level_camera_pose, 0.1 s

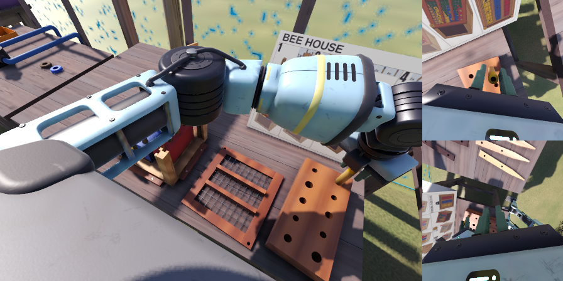R 474 181 29, 0 100 0, 3 0 -100, 14. L 332 383 217, 27 95 13, 42 0 -91, 29. Base. Head 29 52. Camera 483, 0 78 62, 100 0 0
R618545257500600500503500400014 L583596304527595513542500409029 B500500500 E500500

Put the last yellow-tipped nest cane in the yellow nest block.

L583596304527595513542500409011
